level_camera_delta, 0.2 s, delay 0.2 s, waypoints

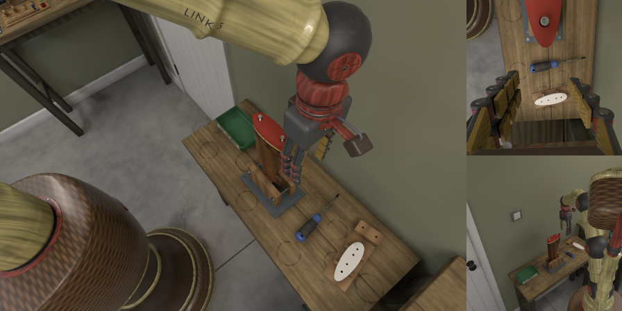R 87 472 251, 2 100 0, 82 -1 57, 64. Base. Camera 813, -12 86 51, 99 13 0

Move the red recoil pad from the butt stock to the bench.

R483464533500508500500 B500500500
